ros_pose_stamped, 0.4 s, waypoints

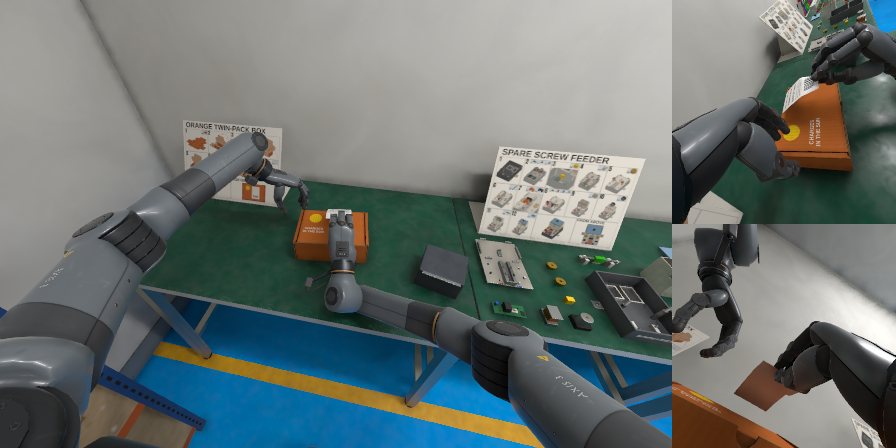R 662 94 962, 98 14 -16, 16 1 99, 0, tips 17 40 123, 24 52 125, 6 52 125, -13 47 120. L 707 238 952, -9 -10 -99, -57 82 -4, 45, tips 17 -16 124, 26 -77 125, 6 -78 125, -15 -78 121. Base. Head 9 43. Camera 132 13 1442, 72 12 -68, 16 -99 0
right_pose: {position: {x: 0.6625, y: 0.0944, z: 0.9615}, orientation: {x: 0.503, y: 0.574, z: 0.489, w: 0.422}}
right_gripper: {position: 0.0000}
right_thumb: {thumb_x: 0.0168, thumb_y: 0.0398, thumb_z: 0.1230}
right_index: {index_x: 0.0239, index_y: 0.0517, index_z: 0.1247}
right_middle: {middle_x: 0.0056, middle_y: 0.0520, middle_z: 0.1247}
right_ring: {ring_x: -0.0126, ring_y: 0.0475, ring_z: 0.1202}
left_pose: {position: {x: 0.7071, y: 0.2383, z: 0.9519}, orientation: {x: 0.298, y: -0.952, z: 0.037, w: 0.058}}
left_gripper: {position: 0.0448}
left_thumb: {thumb_x: 0.0170, thumb_y: -0.0162, thumb_z: 0.1239}
left_index: {index_x: 0.0263, index_y: -0.0773, index_z: 0.1251}
left_middle: {middle_x: 0.0056, middle_y: -0.0778, middle_z: 0.1250}
left_ring: {ring_x: -0.0154, ring_y: -0.0782, ring_z: 0.1208}
base: {forward: 0.0000, left: 0.0000, turn_left: 0.000}
head: {pan: 0.159, tilt: 0.750}

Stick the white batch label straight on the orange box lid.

right_pose: {position: {x: 0.6625, y: 0.0944, z: 0.9535}, orientation: {x: 0.503, y: 0.574, z: 0.489, w: 0.422}}
right_thumb: {thumb_x: 0.0187, thumb_y: 0.0543, thumb_z: 0.1174}
right_index: {index_x: 0.0230, index_y: 0.0434, index_z: 0.1214}
right_middle: {middle_x: 0.0056, middle_y: 0.0476, middle_z: 0.1227}
right_ring: {ring_x: -0.0131, ring_y: 0.0478, ring_z: 0.1208}
left_pose: {position: {x: 0.7079, y: 0.2202, z: 0.9479}, orientation: {x: 0.302, y: -0.951, z: 0.039, w: 0.059}}
left_gripper: {position: 0.0453}
left_thumb: {thumb_x: 0.0169, thumb_y: -0.0168, thumb_z: 0.1233}
left_index: {index_x: 0.0266, index_y: -0.0772, index_z: 0.1243}
left_middle: {middle_x: 0.0056, middle_y: -0.0784, middle_z: 0.1243}
left_ring: {ring_x: -0.0158, ring_y: -0.0780, ring_z: 0.1208}
base: {forward: -0.0005, left: 0.0000, turn_left: 0.000}
head: {pan: 0.162, tilt: 0.749}
